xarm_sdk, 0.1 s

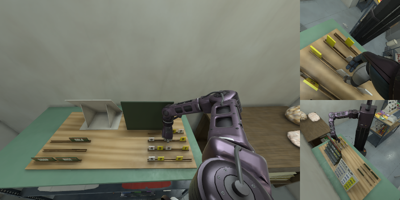R 344 -365 84, 25 -18 -95, -77 56 -31, 17, tips 12 25 104, 20 55 105, 5 55 105, -8 34 56, -18 32 50. Base. Camera 120 -54 683, 63 -46 -63, -59 -81 0
arm.set_servo_cartesian([343.7, -364.6, 83.6, -162.2, 0.0, -125.9])
arm.set_gripper_position(184)
arm.move_thumb(12.1, 24.6, 104.0)
arm.move_index(19.7, 54.7, 105.3)
arm.move_middle(4.8, 54.6, 105.1)
arm.move_ring(-8.0, 33.5, 55.8)
arm.move_little(-17.6, 32.4, 49.6)
base.move(0.0, 0.0, 0.0)

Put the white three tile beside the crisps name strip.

arm.set_servo_cartesian([344.5, -364.8, 68.1, -162.2, 0.0, -126.1])
arm.set_gripper_position(185)
arm.move_thumb(12.0, 24.0, 104.0)
arm.move_index(19.6, 54.5, 104.6)
arm.move_middle(4.8, 53.9, 105.0)
arm.move_little(-17.9, 32.9, 49.0)
